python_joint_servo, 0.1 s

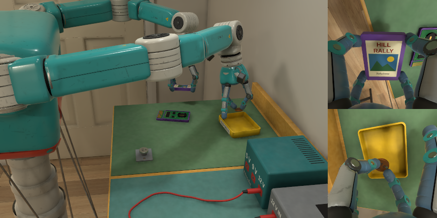R joints 98 23 -83 46 86 -88 -83, 636 -134 873, 15 -20 -97, -56 79 -25, 12, tips 0 -14 122, 76 0 122, 0 11 122, -76 0 122. L joints 93 36 -79 75 -74 78 -10, 529 72 859, -7 -20 -98, 41 -90 15, 80, tips 0 48 123, 43 0 123, 0 -45 123, -46 0 123. Torso joints 333. Base. Camera 224 -931 1329, 20 86 -47, 97 -23 -1
right.servo_j([1.716, 0.400, -1.453, 0.800, 1.508, -1.530, -1.445])
right.gripper.move(0.012)
right.move_thumb(0.000, -0.014, 0.122)
right.move_index(0.076, 0.000, 0.122)
right.move_middle(0.000, 0.011, 0.122)
right.move_ring(-0.076, 0.000, 0.122)
left.servo_j([1.626, 0.632, -1.380, 1.309, -1.299, 1.366, -0.177])
left.gripper.move(0.080)
left.move_thumb(0.000, 0.048, 0.123)
left.move_index(0.043, 0.000, 0.123)
left.move_middle(0.000, -0.045, 0.123)
left.move_ring(-0.046, 0.000, 0.123)
torso.move(0.333)
base.move(0.000, 0.000, 0.000)

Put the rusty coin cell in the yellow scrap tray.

right.servo_j([1.714, 0.390, -1.455, 0.764, 1.501, -1.525, -1.500])
right.gripper.move(0.000)
right.move_thumb(0.000, -0.001, 0.114)
right.move_middle(0.000, -0.008, 0.110)
left.gripper.move(0.065)
left.move_thumb(0.000, 0.022, 0.118)
left.move_index(0.006, -0.003, 0.111)
left.move_middle(-0.006, -0.004, 0.108)
left.move_ring(-0.004, -0.003, 0.109)
